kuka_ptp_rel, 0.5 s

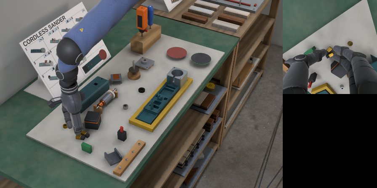R joints 88 -4 -128 56 -56 19 -149, 907 104 75, 0 0 -100, 58 -81 0, 20, tips 0 -22 177, 15 20 178, -15 20 178. Torso joints 926. Base. Camera 438 1167 1158, 15 -76 -63, -98 -19 0

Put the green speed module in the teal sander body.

PTP_REL {A1 -2.86, A2 1.65, A3 8.46, A4 0.70, A5 -6.10, A6 -6.87, A7 28.42}
GRIP(46.7)
SET_thumb({thumb_x 0.0, thumb_y -10.9, thumb_z 0.0})
SET_index({index_x 0.0, index_y 10.8, index_z 0.0})
SET_middle({middle_x 0.0, middle_y 10.8, middle_z 0.0})
